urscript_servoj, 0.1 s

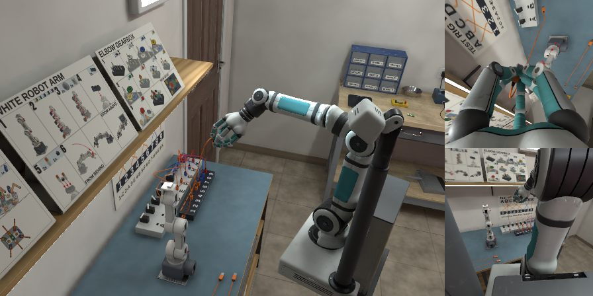R joints 8 -12 108 36 59 -151, 554 56 494, 51 43 -74, -65 76 -1, 11, tips 0 -12 144, 10 -3 144, 7 10 144, -5 15 146, -15 -10 146. Torso joints 622. Base. Camera -153 1164 1289, 44 -72 -53, -84 -55 5
servoj([0.1448, -0.2156, 1.8843, 0.6220, 1.0284, -2.6328])
rq_move(237)
set_thumb([0.000, -0.012, 0.144])
set_index([0.010, -0.003, 0.144])
set_middle([0.007, 0.010, 0.144])
set_ring([-0.005, 0.015, 0.146])
set_little([-0.015, -0.010, 0.146])
set_torso([0.622])
set_base([0.000, 0.000, 0.0000])

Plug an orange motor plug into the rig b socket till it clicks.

servoj([0.1473, -0.2264, 1.9121, 0.6266, 1.0367, -2.6818])
rq_move(255)
set_index([0.007, -0.002, 0.143])
set_middle([0.005, 0.007, 0.143])
set_ring([-0.005, 0.007, 0.143])
set_little([-0.011, -0.004, 0.143])
